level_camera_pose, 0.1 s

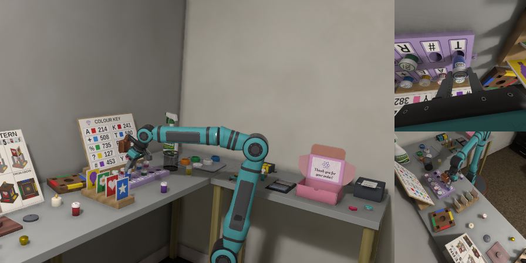R -325 575 1798, -42 89 17, -38 0 -93, 34. Camera 1609, 1 19 98, 100 -7 0
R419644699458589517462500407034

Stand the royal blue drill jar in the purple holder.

R419646699458589517462500407028
